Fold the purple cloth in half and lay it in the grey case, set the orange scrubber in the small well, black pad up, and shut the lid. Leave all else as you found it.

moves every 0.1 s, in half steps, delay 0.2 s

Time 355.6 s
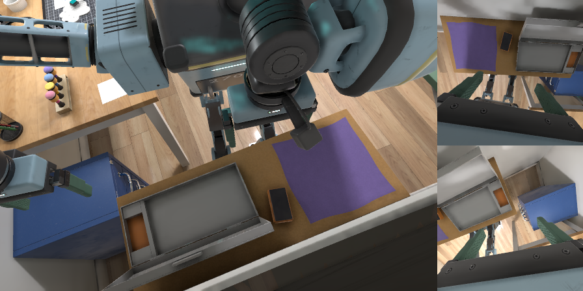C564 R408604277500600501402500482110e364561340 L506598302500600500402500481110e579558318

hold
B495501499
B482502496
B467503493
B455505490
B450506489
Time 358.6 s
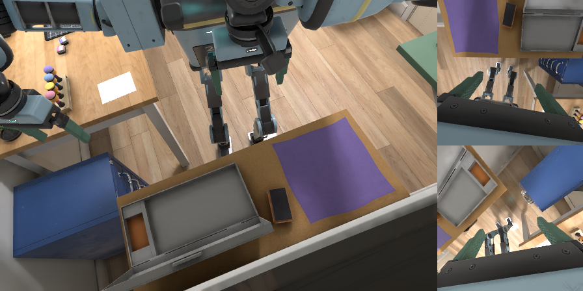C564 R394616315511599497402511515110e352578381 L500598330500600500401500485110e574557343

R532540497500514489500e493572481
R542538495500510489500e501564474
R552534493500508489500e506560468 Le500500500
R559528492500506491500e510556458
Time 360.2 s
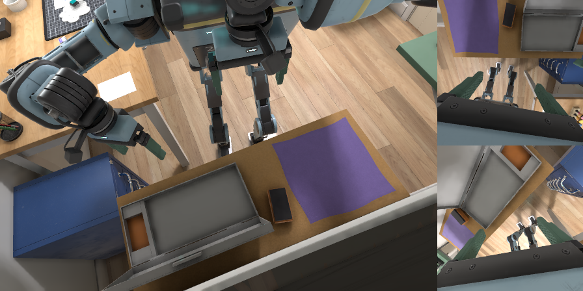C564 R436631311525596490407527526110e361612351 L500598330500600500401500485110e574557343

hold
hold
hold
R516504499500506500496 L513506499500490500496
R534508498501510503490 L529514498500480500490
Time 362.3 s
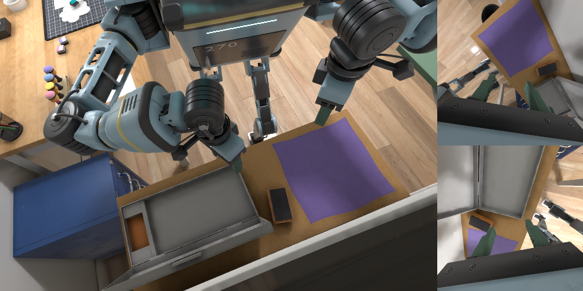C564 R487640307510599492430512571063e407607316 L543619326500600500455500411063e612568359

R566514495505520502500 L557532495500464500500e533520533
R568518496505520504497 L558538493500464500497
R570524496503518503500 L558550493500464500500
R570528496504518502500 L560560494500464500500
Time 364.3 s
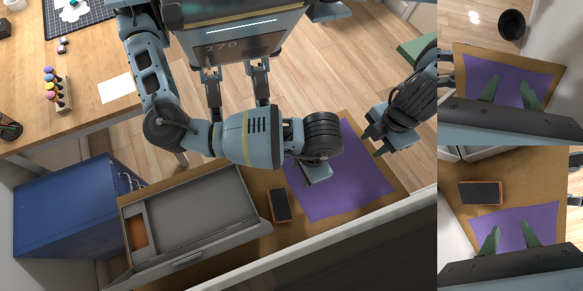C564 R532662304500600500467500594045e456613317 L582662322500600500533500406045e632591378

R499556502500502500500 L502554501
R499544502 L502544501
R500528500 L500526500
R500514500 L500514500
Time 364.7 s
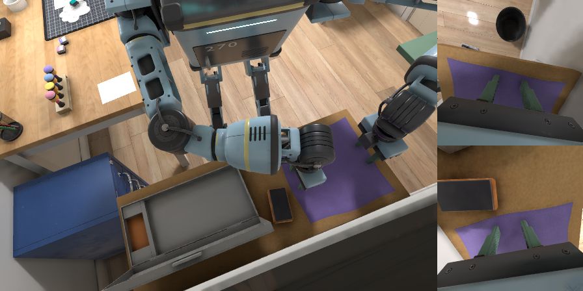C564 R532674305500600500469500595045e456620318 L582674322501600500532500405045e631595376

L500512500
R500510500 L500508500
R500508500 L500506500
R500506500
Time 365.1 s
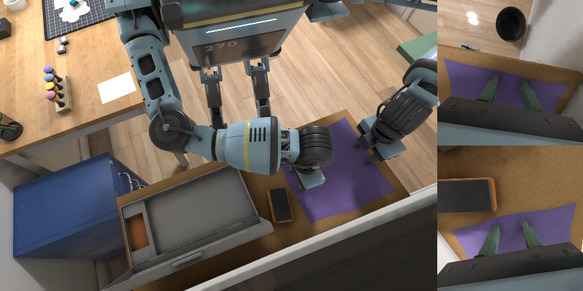C564 R532675305500600500469500595045e456621319 L582674322501600500532500405045e631596376

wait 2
R500506500501500498490 L500506500500500500490
R500506500501500498490 L500506500500500500490
R500506500500500500490 L500506500500500500490
R499506497500500500493 L500506500499500502493
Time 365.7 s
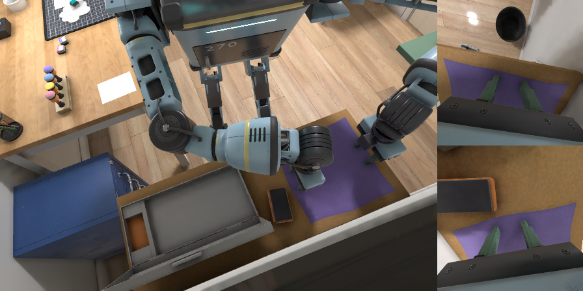C564 R532675305500600500469500595045e456622319 L582674322501600500532500405042e631596376

hold
hold
R499506497497500501490 L501506498500500500490
R499506497499500502490 L501506498500500500490
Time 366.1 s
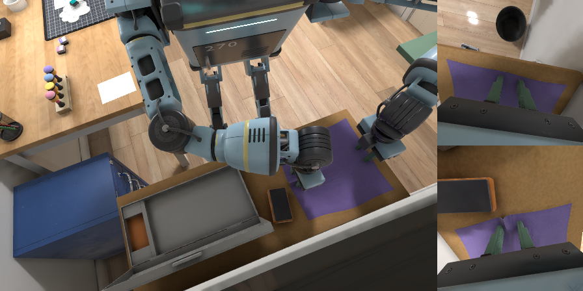C564 R532675305501600501469500595030e456622319 L582674322500600500532500405029e631596376

R501506498500500500492 L501506498500500500492
hold
hold
hold
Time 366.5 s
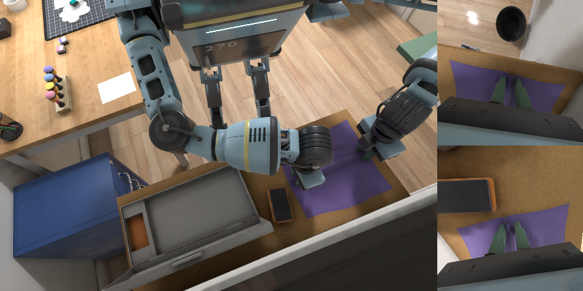C564 R532675305500600500469500595020e456622319 L582674322501600500532500405013e631596376

hold
hold
R499506497500500500493 L501506498500500500494
R499508497500500500493 L501506498500500500494
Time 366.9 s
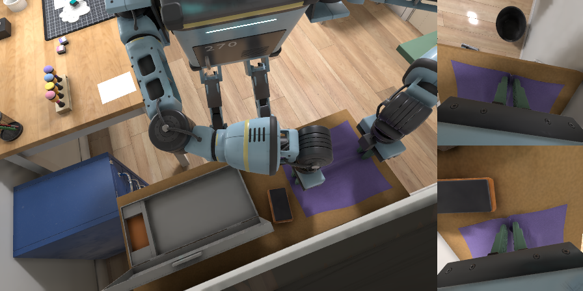C564 R532675305500600500469500595013e456622319 L582674322501600500532500405013e631596376

L502508501
L502506501500500500495
hold
hold
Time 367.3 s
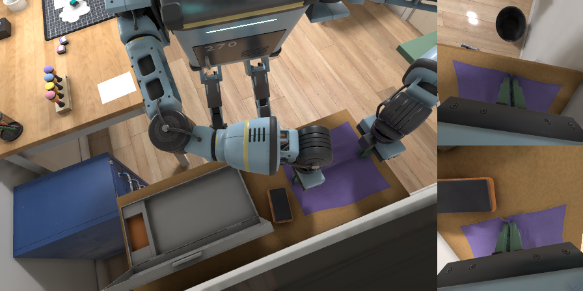C564 R532675305500600500469500595004e456622319 L582674322501600500532499405005e631596376

R499506497 L502504501
R499488497 L500488500
R501468498 L500466500
R501454498500500500495 L500452500
R500454500 L499454502
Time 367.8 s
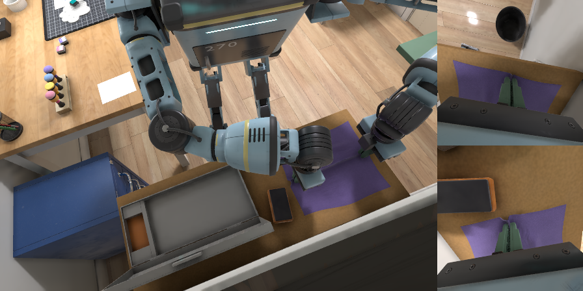C564 R532674305500600500469500595003e456621318 L582674322501600500532500405002e631596376

R500472500 L499472502
R500490500 L500490500
hold
hold
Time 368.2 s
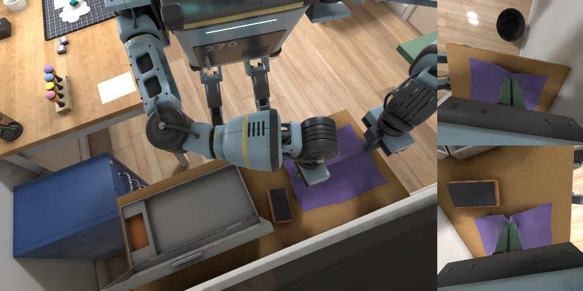C564 R532665305500600500469500595002e456617318 L581665322501600500532499405002e632593378

hold
hold
R498478499 L498478499
R494452499 L496452498
R492430499e495458491 L492430499e497470503
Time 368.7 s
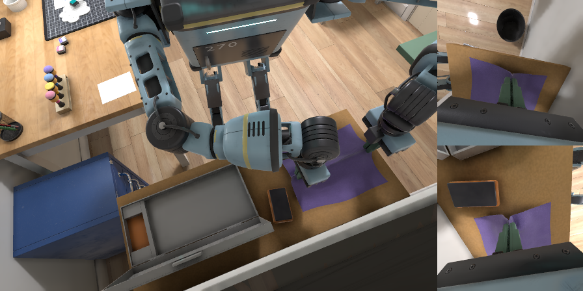C564 R532665305500600500469500595002e456617318 L581664322501600500532500405002e632593377

R490418498 L490418498e496466500
R486412496 L486414496e493464497
R479416493e484440491 L479420493
R458432481496498498500e454432486 L458432481498500499500
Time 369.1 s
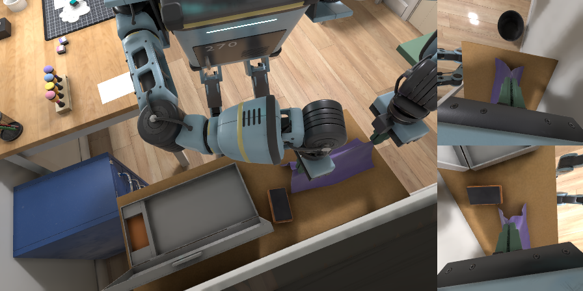C564 R530649304500600500469500595002e455610316 L580648321500600499532499405002e631588378

R433450468495498498500e430440484 L433450469496498498500
R413476459496498498500e414470485 L413476460495498498500
R405492453495498498500 L403492456495500498500
R403500452494498499500 L403502456495500498500
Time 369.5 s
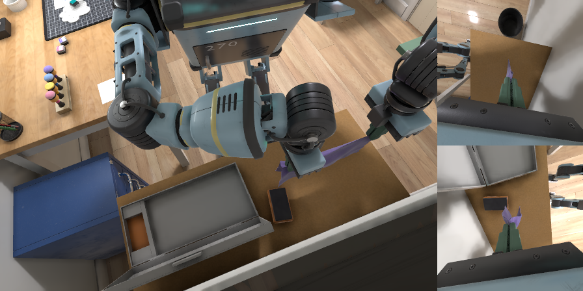C564 R519635300501600497468503595002e446597313 L568635317501600498533497406002e626580371

R404500454494500499500 L403502456494498499500
R402502454494500499500 L403502456492498499500
R403502452494498499500 L403500456492498499500e418484439
R403500452494498499500 L402500455492498499500e416488444
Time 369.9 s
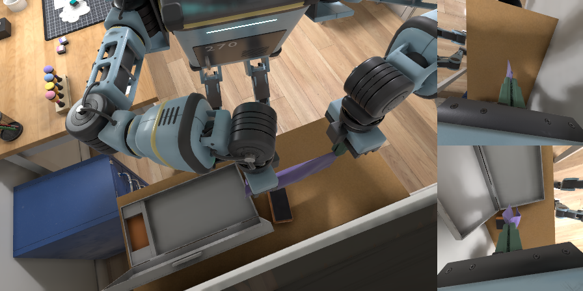C564 R498635290503600493467507594002e426597312 L547635307503600494534493406002e611576355

R403500452492498499500 L402502454492498499500e411492449
R403502452492498499500 L402504454492500499500e405496453
R407502449491500496500 L406502451493500497500e402496460
R408504447491500496500 L408504447491500496500
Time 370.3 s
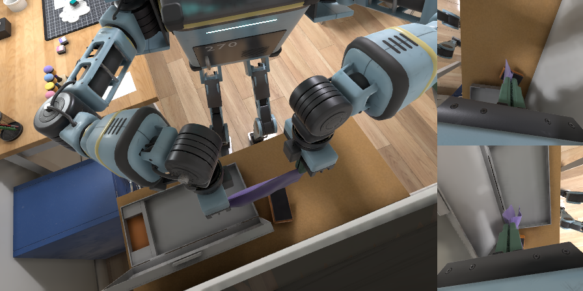C564 R477636279504599488465513593002e408598315 L525635297505599488535487407002e592574342

R409506443488500497500e436502530 L408506445488500497500
R412508442486500496500 L414508443486500496500
R420506444486500496500 L422508445486500496500
R438506457490500498500 L439508455488500497500
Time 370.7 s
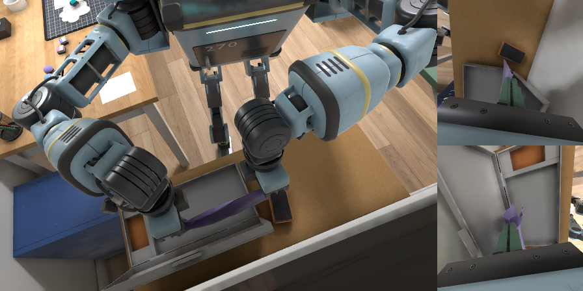C564 R456637268507598480466521592002e393600321 L505636286507598482534480408002e570574334

R459504468493500497500 L460506467490500498500
R480502482 L482502481
R492500494 L494500493
L501500498
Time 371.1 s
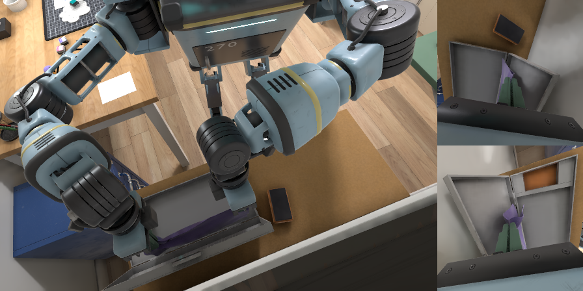C564 R444638259510596474466528590002e385601326 L493638277510596475534473410002e553577332

hold
hold
hold
hold
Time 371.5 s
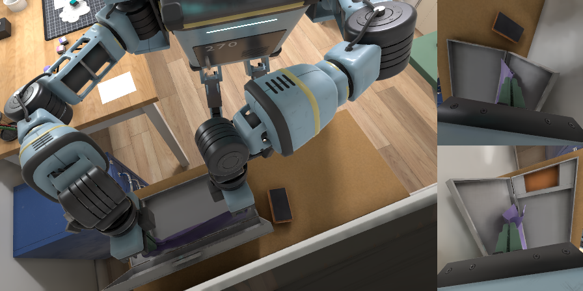C564 R444638259510596474466528590002e385601326 L492638277509596474534473410002e552578332

hold
hold
hold
hold
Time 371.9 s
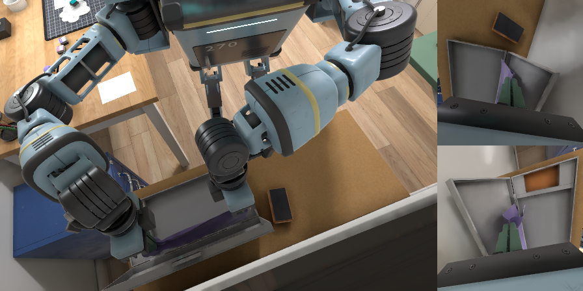C564 R444638259510596474466528590002e385601326 L492638277509596474534473410002e552578332

hold
R504522495498498499500 L504520500498498499500
R508544497 L506540501
R501554513 L500552515
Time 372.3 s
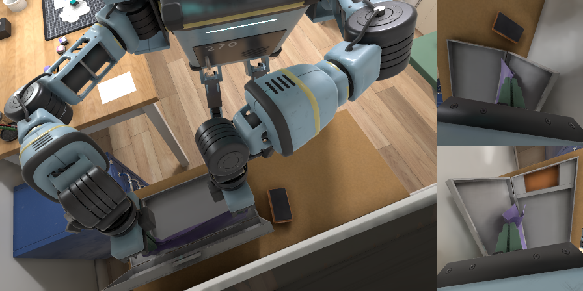C564 R444638259510596474466528590002e385601326 L493638277510596474534472410002e552578332

R490550533 L490550537
R480546553500500500500 L481546555
R475540561502500501500 L476540562503498499500
R475540561504500502500 L477540560506498501500
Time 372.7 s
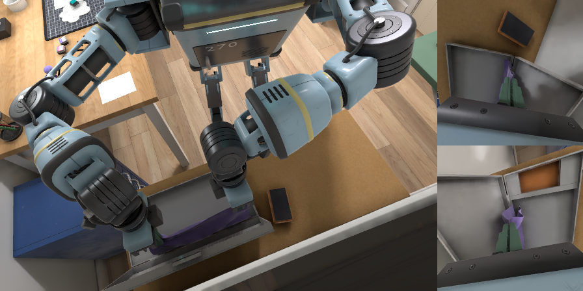C564 R443649263510596473465528589002e382606328 L492649282510596474535472410002e553581331

R477542555505500502500 L479542556
R481544546505500502500 L482544549504500502500
R482544540505500502500 L483544543505500502500
R483544538 L484544539
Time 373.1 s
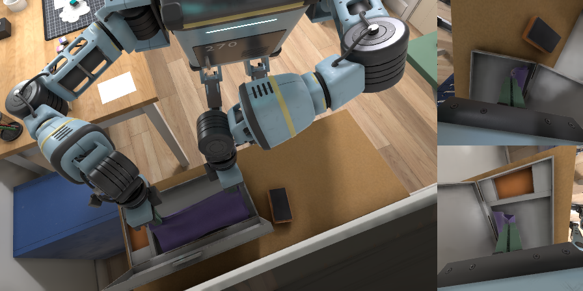C564 R438658276509597476465526590002e373610336 L487658295510597476535474410002e552584331

R484542535504500502500 L487542534504500502500
R487538529504500502500 L488538532
R489532524504500502518 L490530526504500502518e489508500
R493520515 L495518515e491500500
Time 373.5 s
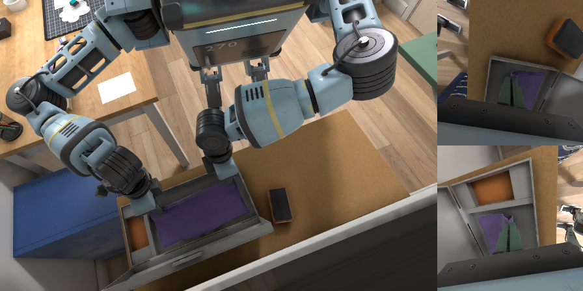C564 R435668284508597479465522591002e369613341 L484667303508598479536478409002e551589330

Le500502500
hold
hold
hold
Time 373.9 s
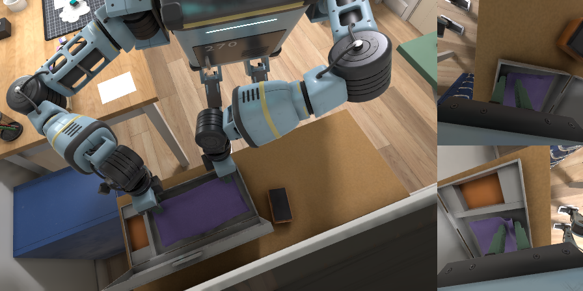C564 R434671287508598480465521591020e368614343 L483671306507598480536479409020e549590330

hold
R503474499 L501476498
R506450496500500500505 L505450498500500500505
R524440500502502501500 L523436502
R545448507504502502511e526482466 L545438512504500500510
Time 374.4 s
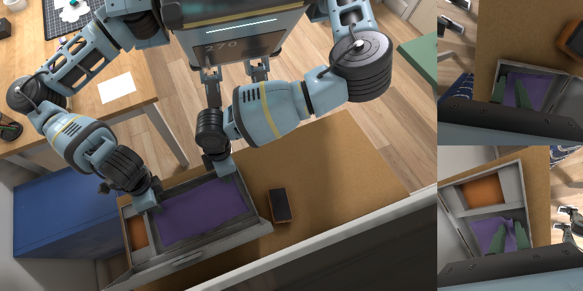C564 R434669287507598480465521591020e368613343 L483669306507598481536479409020e550589330

R569466512504504502500e540488455 L571452523506500501500
R587486517506506501510 L587470531505500502510
R594494521506508501500 L593478533507500503500
R591496522506508501510 L594478536508500501510e598480527
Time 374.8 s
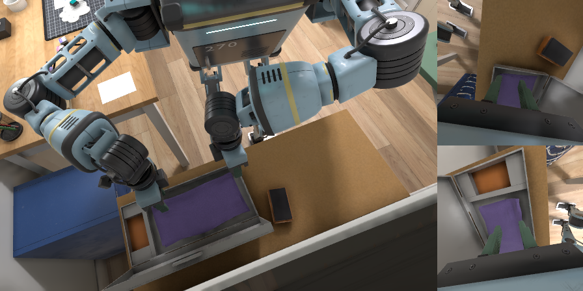C564 R443659288506598482466519592036e373610336 L492656308507598483536481409035e561581331

R589496521506508501500 L594478536508500501500e594478534
R589496521505506502510 L594480536508500501511
R591496522505506502500 L594480536507500503500
R594498521506508501510e587500463 L594480536505500502509
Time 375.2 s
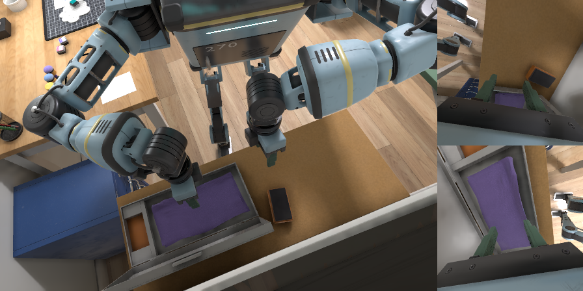C564 R463657292505599486472514595057e388612325 L512651316505599487536487408055e583577337

R594498521506508501500e585494468 L594478536506500501500
R591496522506506501510 L592478535508500501511
R589496521506506501500 L592478535508500501500
R590496519506508501510 L594478536508500501510e578506579
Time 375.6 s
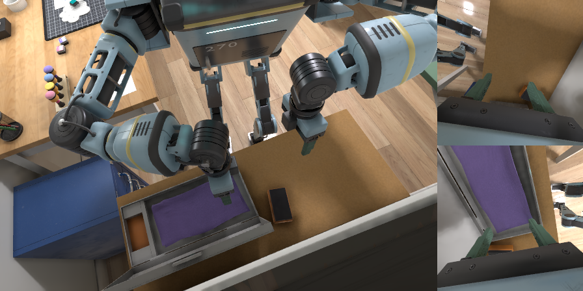C564 R484657296503600491477510597077e407612316 L533647323503600492536491407076e604576348

R593498509506508501500 L592476535506500501500e571504585
R594498496506506501504 L587474535506500501510e560508585
R586500471505506502500 L573472533505500502500e549512577
R572500447505506502500 L554470527504500502503e534506561
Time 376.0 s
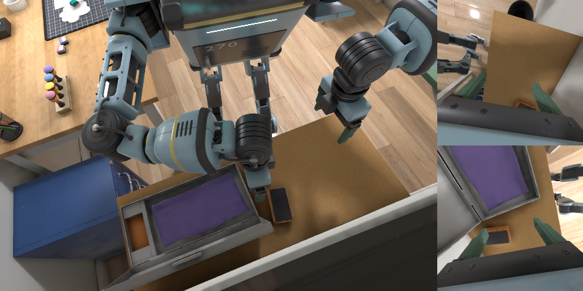C564 R504656300501600496482505598097e427611313 L553641331501600497536497407097e621577366

R549502445504504500500 L532476517
R527502455501502498500 L516484509
R511500470 L505490504
hold
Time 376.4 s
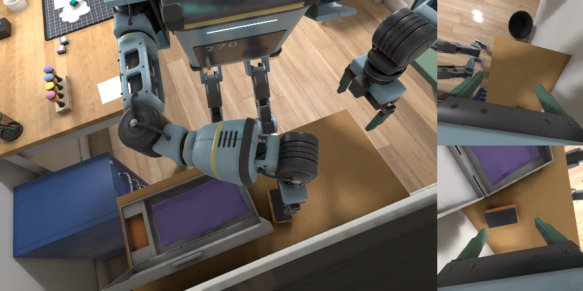C564 R519656291500600501486499599101e446609314 L566636337500600500536500407110e630579379

R500500496
hold
hold
hold
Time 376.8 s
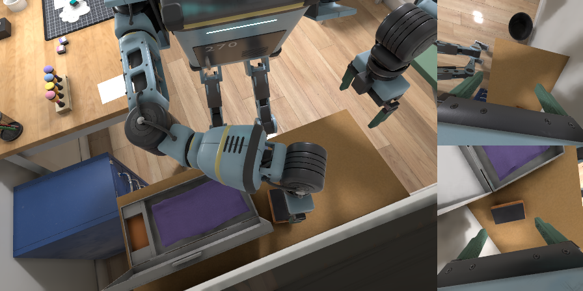C564 R521656287500600500487500599101e449609314 L567634337500600500536500407110e630579380

R496520498500502500500
R493542497
R493552497
R496552498
R500548500
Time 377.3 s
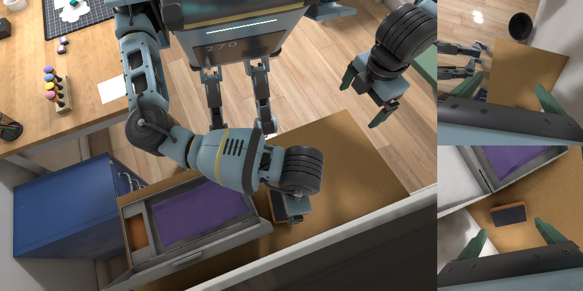C564 R520661287500600500487500599101e448611314 L567634337500600500536500407110e630579380

R500538500
R500522500
Re501494498
hold
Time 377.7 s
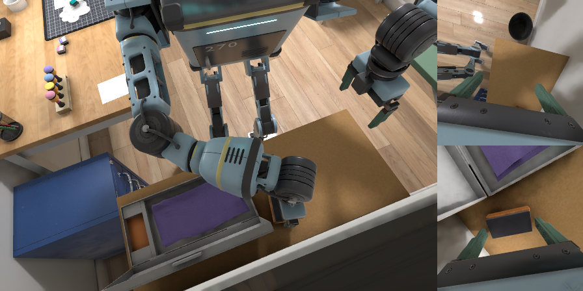C564 R520671287500600500487500599101e448617315 L567634337500600500536500407110e630579380

R500498500500502500479
hold
hold
hold
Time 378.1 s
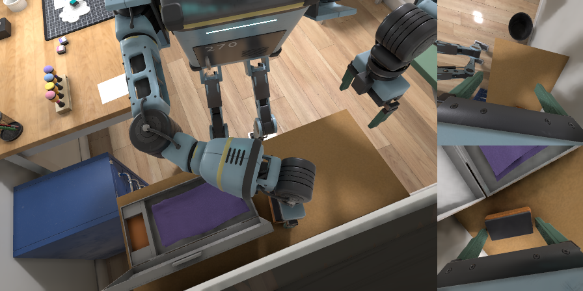C564 R520672287500600500488500599099e448616315 L567634337500600500536500407110e630579380

hold
hold
R499476508502496501500
R494452519502492501500
R478448545500484500500
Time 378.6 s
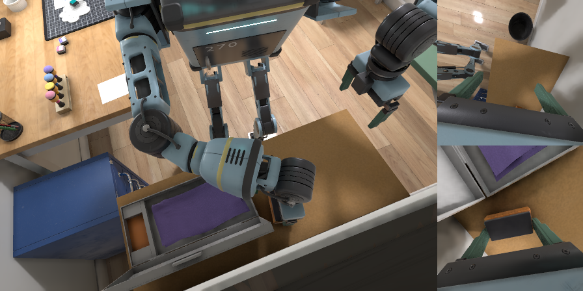C564 R520671287500600500488500599089e448616315 L566634337500600500536500407110e630579380

R455458565500476500500
R428470553499476502500
R410478525502480501500e410492494
R401488495502488501500e405492501
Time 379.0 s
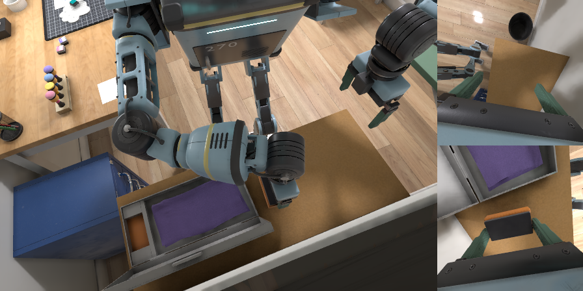C564 R513661297500600500474500597089e440613313 L567634337500600500536500407110e630579380

R399496472e409496507
R398502463502498501500e414498511
R399502461
R401500462
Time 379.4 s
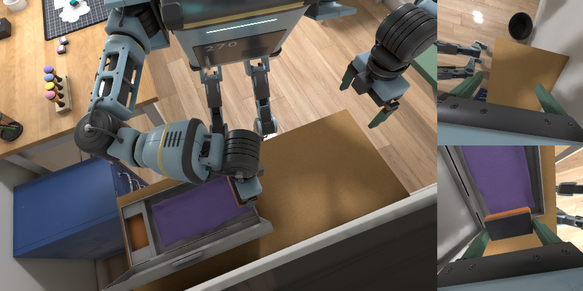C564 R491659295500600500467500594089e420612314 L566634337500600500536500407110e630579380

R401498462500498500500
R400498459
R400500459e433488527
R401500462499498502500
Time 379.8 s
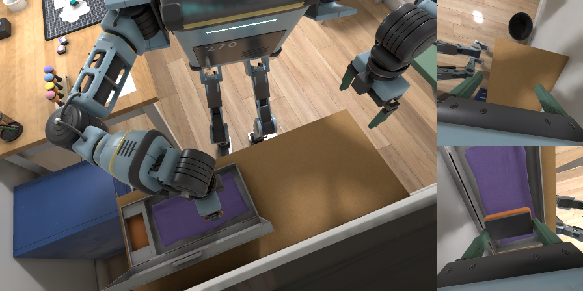C564 R469659287500600501466499594089e402612318 L566634337500600500536500407110e630579380

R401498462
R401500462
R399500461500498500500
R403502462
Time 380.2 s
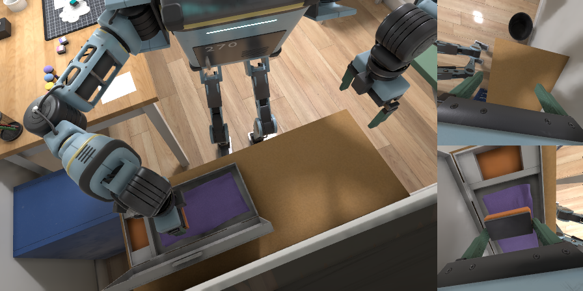C564 R448659278499600500465499594089e388610325 L566634337500600500536500407110e630579380

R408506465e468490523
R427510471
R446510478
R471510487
